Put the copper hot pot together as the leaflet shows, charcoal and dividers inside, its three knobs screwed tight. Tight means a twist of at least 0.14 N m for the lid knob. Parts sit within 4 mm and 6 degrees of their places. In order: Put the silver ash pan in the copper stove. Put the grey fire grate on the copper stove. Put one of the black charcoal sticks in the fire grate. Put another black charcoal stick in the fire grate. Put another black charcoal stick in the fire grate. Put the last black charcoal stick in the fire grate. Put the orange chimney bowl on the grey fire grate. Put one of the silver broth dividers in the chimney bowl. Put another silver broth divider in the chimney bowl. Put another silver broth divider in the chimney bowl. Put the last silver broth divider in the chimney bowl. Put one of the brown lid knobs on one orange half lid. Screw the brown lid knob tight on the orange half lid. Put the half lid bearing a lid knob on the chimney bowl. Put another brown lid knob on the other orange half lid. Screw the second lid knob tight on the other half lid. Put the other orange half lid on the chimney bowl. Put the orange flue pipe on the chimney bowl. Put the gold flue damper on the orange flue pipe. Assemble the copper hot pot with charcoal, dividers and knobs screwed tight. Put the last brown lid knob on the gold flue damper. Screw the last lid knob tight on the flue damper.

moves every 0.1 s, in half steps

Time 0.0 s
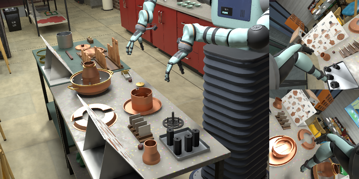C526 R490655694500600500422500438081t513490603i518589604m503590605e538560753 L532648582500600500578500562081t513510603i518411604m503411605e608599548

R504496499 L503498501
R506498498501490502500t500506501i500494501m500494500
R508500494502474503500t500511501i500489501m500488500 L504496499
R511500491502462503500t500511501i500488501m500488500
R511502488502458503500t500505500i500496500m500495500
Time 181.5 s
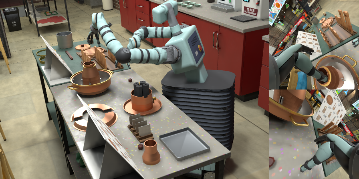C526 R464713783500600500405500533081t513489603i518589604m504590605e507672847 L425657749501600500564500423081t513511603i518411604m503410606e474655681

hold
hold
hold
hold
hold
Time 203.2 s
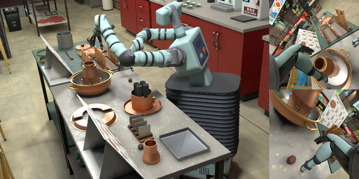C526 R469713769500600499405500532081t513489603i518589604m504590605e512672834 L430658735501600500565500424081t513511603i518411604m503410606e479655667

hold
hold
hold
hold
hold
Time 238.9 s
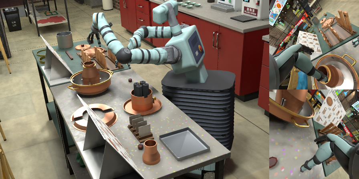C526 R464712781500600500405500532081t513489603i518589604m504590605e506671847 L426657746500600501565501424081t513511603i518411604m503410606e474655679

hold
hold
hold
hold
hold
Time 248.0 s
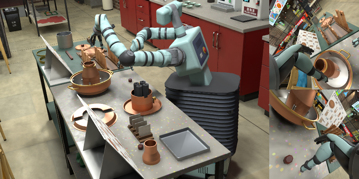C526 R468713774500600500405500532081t513489603i518589604m504590605e511672838 L429657738500600501565501424081t513511603i518411604m503410606e478655671

B526477504
B519483503
hold
hold
hold
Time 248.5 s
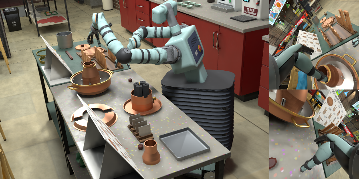C526 R464713781500600500405500531081t513489603i518589604m504590605e505671846 L426657745500600501565501424081t513511603i518411604m503410606e475655678

hold
hold
hold
hold
hold
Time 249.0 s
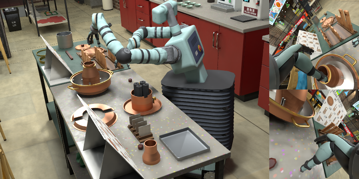C526 R463713781500600500405500531081t513489603i518589604m504590605e505672846 L425657746501600500565500424081t513511603i518411604m503410606e474655679

hold
hold
hold
hold
hold
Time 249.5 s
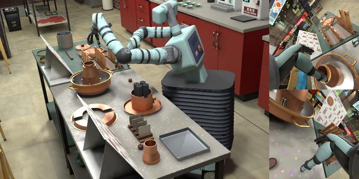C526 R463713781500600500405500531081t513489603i518589604m504590605e505672846 L425657746501600500565500424081t513511603i518411604m503410606e474655679

hold
hold
hold
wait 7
B499501500
B491509498
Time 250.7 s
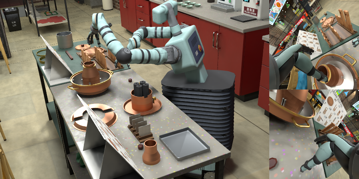C526 R463713781500600500405500531081t513489603i518589604m504590605e505672846 L425657746501600501565500424081t513511603i518411604m503410606e474655679

B481519497
B476524496
B479522496
B488513498
hold
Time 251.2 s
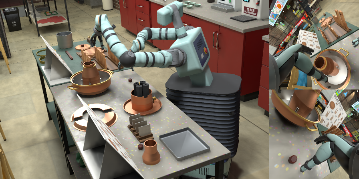C526 R470712768500600501405499533081t513489603i518589604m504590605e512672834 L431657732500600502564501423081t513511603i518411604m503410606e479655667

hold
hold
hold
hold
hold
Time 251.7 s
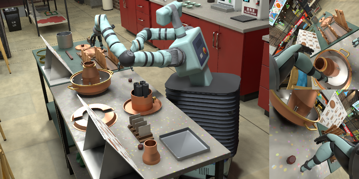C526 R469713769500600500405500533081t513489603i518589604m504590605e512671834 L430657734500600501564500423081t513511603i518411604m503410606e479655667

hold
hold
hold
hold
hold
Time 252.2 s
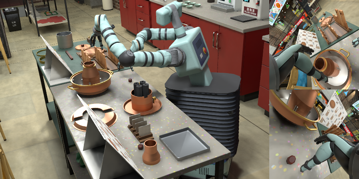C526 R469713770500600500405500533081t513489603i518589604m504590605e512672834 L430657735501600501564500423081t513511603i518411604m503410606e479655667

hold
hold
B505495501
B515485502
B523477503
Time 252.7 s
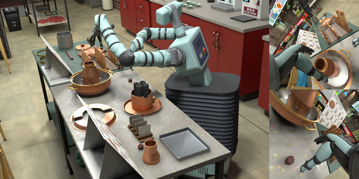C526 R468713772500600501405500532081t513489603i518589604m504590605e510672838 L429657737500600501565501424081t513511603i518411604m503410606e477655671

B524476502
B518482501
hold
hold
hold
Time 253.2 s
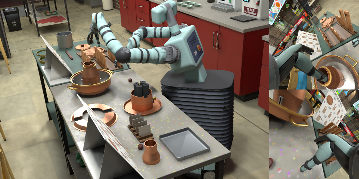C526 R463713782500600500405500532081t513489603i518589604m504590605e505671847 L425657748500600500565500424081t513511603i518411604m503410606e474655679

hold
hold
hold
hold
hold
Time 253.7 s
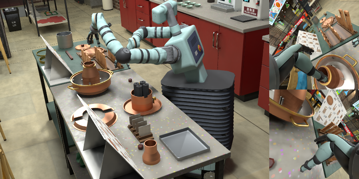C526 R463713783500600500405500532081t513489603i518589604m504590605e505672847 L424658748501600500565500424081t513511603i518411604m503410606e474655680

hold
hold
hold
hold
hold
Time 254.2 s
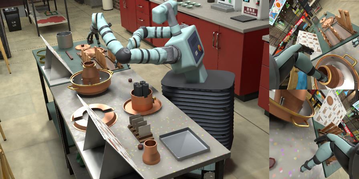C526 R463713782500600500405500532081t513489603i518589604m504590605e506672847 L425657747501600500565500424081t513511603i518411604m503410606e474655680

hold
hold
hold
hold
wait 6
B496504500
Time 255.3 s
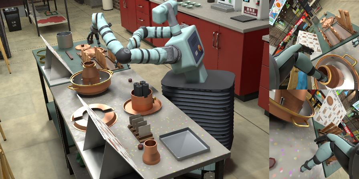C526 R463713782500600500405500532081t513489603i518589604m504590605e505672847 L425657747501600500565500424081t513511603i518411604m503410606e474655680

B486514499
B478523498
B476525499
B480520499
B490510499
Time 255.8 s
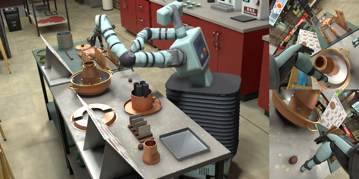C526 R470712768500600501405499532081t513489603i518589604m504590605e511671834 L431657732500600501564501424081t513511603i518411604m503410606e479655666

hold
hold
hold
hold
hold
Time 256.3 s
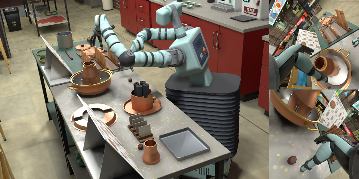C526 R469713768500600500405500532081t513489603i518589604m504590605e511672833 L430657733500600501564500424081t513511603i518411604m503410606e479655666

hold
hold
hold
hold
hold
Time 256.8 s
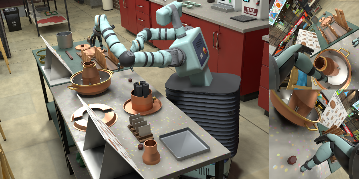C526 R469713769500600500405500532081t513489603i518589604m504590605e512672833 L430657734501600500564500424081t513511603i518411604m503410606e479655666

hold
hold
hold
B503496500
B512487500
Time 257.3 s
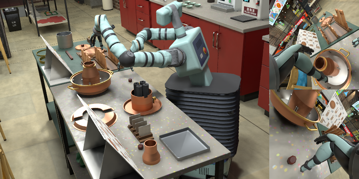C526 R469713769500600500405500532081t513489603i518589604m504590605e511672834 L430657734500600501564500424081t513511603i518411604m503410606e479655667

B520477499
B523473499
B520477499
B511488499
hold
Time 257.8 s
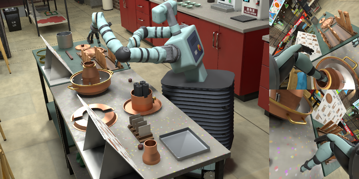C526 R464714786500600499405501533081t513489603i518589604m504590605e507672848 L425657751501600500564499423081t513511603i518411604m503410606e474655681

hold
hold
hold
hold
hold
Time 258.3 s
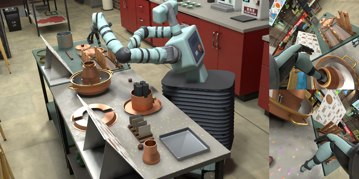C526 R464713784500600500406500533081t513489603i518589604m504590605e507672848 L425658750501600500564500423081t513511603i518411604m503410606e474655681

hold
hold
hold
hold
hold
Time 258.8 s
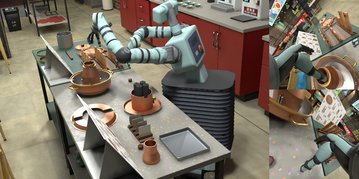C526 R464713784500600500405500533081t513489603i518589604m504590605e507672848 L425657749501600501564500423081t513511603i518411604m503410606e474655681

hold
hold
hold
hold
hold
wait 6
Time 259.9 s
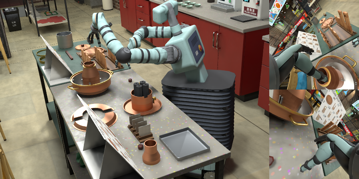C526 R464713784500600500405500533081t513489603i518589604m504590605e507672848 L425657749501600501564500423081t513511603i518411604m503410606e474655681

B499502500
B492509501
B482519502
B476526502
B477526502
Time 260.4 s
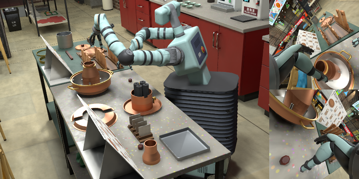C526 R468713772500600500405500532081t513489603i518589604m504590605e510671838 L430657737500600501565500424081t513511603i518411604m503410606e478655671

B485517501
hold
hold
hold
hold
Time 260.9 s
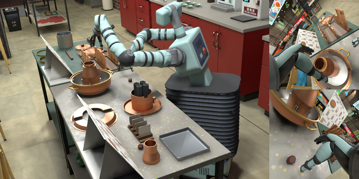C526 R469714770500600499405501532081t513489603i518589604m504590605e512672834 L430658735501600500565499424081t513511603i518411604m503410606e479655666

hold
hold
hold
hold
hold
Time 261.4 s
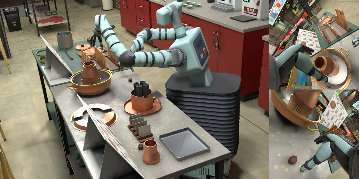C526 R469713768500600500405500532081t513489603i518589604m504590605e512672833 L430657733501600500565500424081t513511603i518411604m503410606e479655666

hold
hold
hold
hold
B505495500
